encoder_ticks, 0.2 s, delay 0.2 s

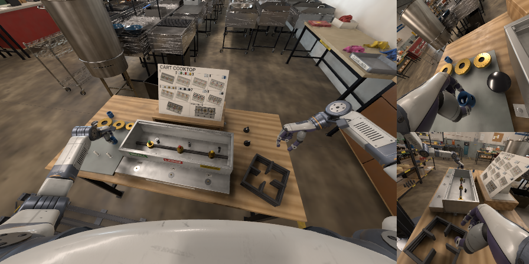R joints 38 66 -42 77 118 -88 -52, 441 -389 1012, -44 23 -87, 46 89 0, 17, tips 15 24 124, 15 70 125, 6 43 74, -10 40 66, -21 39 59. L joints 19 41 -8 69 33 -51 15, 590 527 858, 1 0 -100, -94 -34 -1, 18, tips 15 -24 124, 15 -69 125, 7 -45 62, -10 -42 56, -22 -42 51. Torso joints 818. Base. Head 0 52. Camera 125 0 1523, 62 0 -79, 0 -100 0
2475,2804,1575,2926,3394,1045,1453,17,15,24,124,15,70,125,6,43,74,-10,40,66,-21,39,59,2260,2514,1961,2829,2418,1469,2213,18,15,-24,124,15,-69,125,7,-45,62,-10,-42,56,-22,-42,51,818,0,0,2048,2047,2639

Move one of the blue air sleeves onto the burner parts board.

2474,2804,1576,2927,3395,1045,1453,17,15,24,124,15,68,125,6,44,74,-10,41,66,-21,39,59,2262,2507,1958,2811,2416,1484,2208,3,15,-36,121,16,-57,122,7,-45,63,-10,-42,56,-21,-42,51,818,0,0,2048,2047,2639
